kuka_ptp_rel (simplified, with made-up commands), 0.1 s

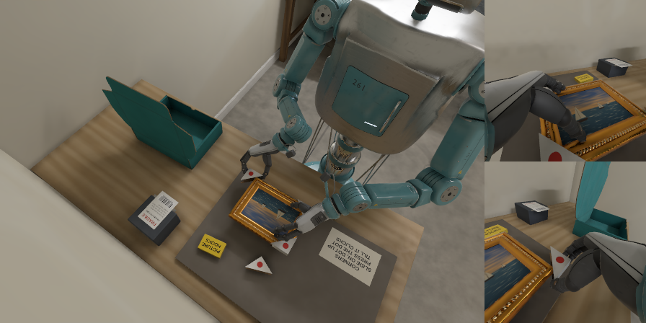R joints 19 14 -40 110 -25 -97 111, 478 -160 73, 47 19 -86, 40 -92 1, 50, tips 15 13 125, 21 80 125, 4 77 125. L joints 28 17 -38 94 19 -46 64, 545 28 93, 16 -65 -74, -98 -16 -8, 96, tips 15 9 122, 21 -104 125, 4 -107 126. Torso joints 398. Base. Camera 850 139 922, -38 -37 -85, -68 73 -1

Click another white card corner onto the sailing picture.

R: PTP_REL {A1 0.19, A2 -0.56, A3 -0.31, A4 -0.31, A5 -0.37, A6 -0.24, A7 0.06}
R: GRIP(35.4)
L: SET_thumb({thumb_x 1.1, thumb_y -0.1, thumb_z 0.1})
